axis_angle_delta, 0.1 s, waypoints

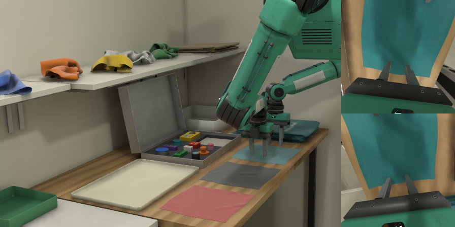R 323 -348 28, -1 7 -100, 100 -3 -1, 40. L 334 -182 26, 0 -7 -100, -100 2 -1, 40. Base. Camera -279 1518 585, 50 -84 -21, -87 -50 -4

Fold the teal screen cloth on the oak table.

right position: 0.0 0.0 -0.2; rotation: -0.41 -0.89 -0.17 0.1
left position: -0.1 0.0 0.0; rotation: -0.87 -0.31 0.38 0.1
base: 0.0 0.0 0.0
